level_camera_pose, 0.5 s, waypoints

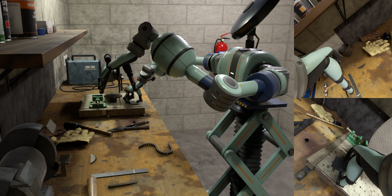R -83 469 1615, 0 100 0, -94 0 -33, 24, tips 16 19 106, 18 73 108, 6 45 63, -10 43 57. L -100 228 978, 0 100 0, 99 0 15, 96, tips 15 12 123, 21 -106 124, 4 -106 125, -13 -107 122. Camera 1380, 0 26 97, 100 0 0
R479617654500600500406500467024t500500500i500500500m500500500r500500500 L475557494500600500599500515096t500500500i500500500m500500500r500500500

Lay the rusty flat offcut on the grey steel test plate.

R479617654500600500406500467030t500497500i499505500m500499509r500498507
